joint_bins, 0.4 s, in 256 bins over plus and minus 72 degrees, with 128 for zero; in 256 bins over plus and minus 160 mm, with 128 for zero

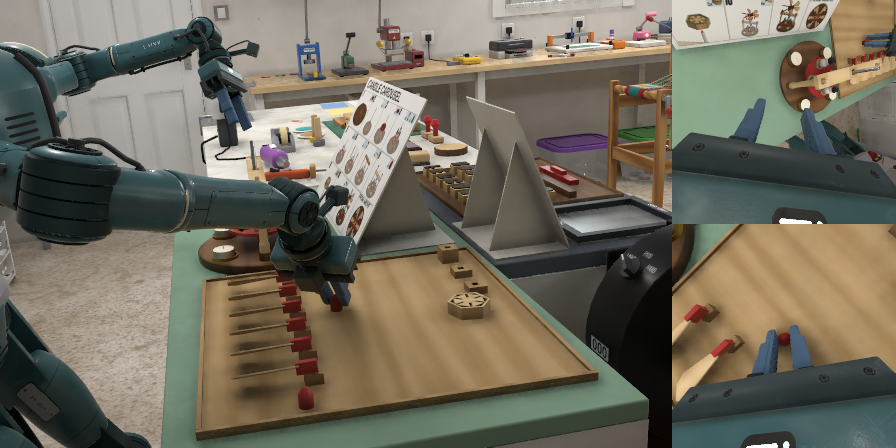R joints 82 49 -101 93 -84 40 -22, 542 -160 29, 29 49 -82, 86 -51 0, 17. L joints 94 86 -83 99 -61 79 -10, 434 381 213, 25 -51 -82, -44 -82 37, 48. Torso joints 405. Base. Camera 429 -1167 450, 12 95 -29, 99 -14 -8

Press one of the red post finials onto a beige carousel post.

131 128 129 130 128 131 130 18 128 128 128 128 128 128 128 112 128 128 128 128
